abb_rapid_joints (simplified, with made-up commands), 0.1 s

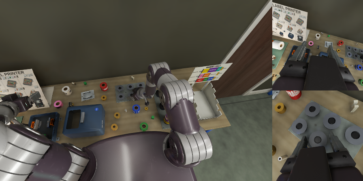R joints -4 69 31 73 -47 -36 7, 527 -61 25, 46 46 -76, 71 -71 0, 75. L joints 57 14 10 134 -70 -41 26, 385 432 376, 79 8 -61, 9 -100 0, 72. Torso joints 893. Base. Camera 11 -10 905, 53 -9 -85, -16 -99 0
T_ROB_R: MoveAbsJ [-3.7,69.5,31.0,73.1,-46.9,-36.4,7.4], v10, fine, tool0;
T_ROB_R: g_MoveTo 74.7;
T_ROB_L: MoveAbsJ [56.7,13.9,10.3,133.5,-69.8,-41.0,26.5], v10, fine, tool0;
T_ROB_L: g_MoveTo 72.0;
Set_torso [893.3];
Set_base [0.0,0.0,0.0];

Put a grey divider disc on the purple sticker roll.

T_ROB_R: MoveAbsJ [-3.7,69.6,30.8,73.0,-47.2,-36.2,7.7], v10, fine, tool0;
T_ROB_R: g_MoveTo 52.7;
